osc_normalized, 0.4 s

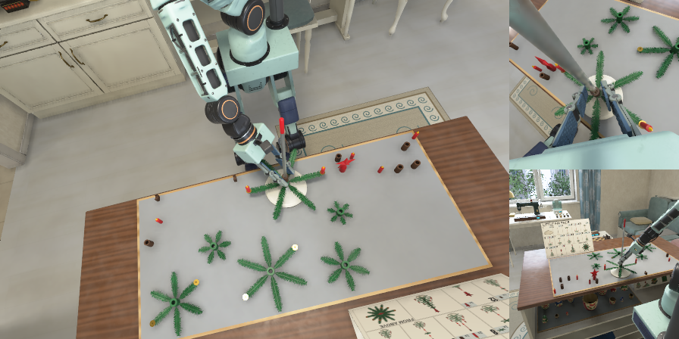R 520 -11 111, 38 42 -82, 73 -68 -1, 33. Camera 842 -82 849, -44 -1 -90, 23 97 -13

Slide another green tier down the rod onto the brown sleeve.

[-0.039, -0.087, 0.065, 0.000, 0.000, 0.000, 0.47]
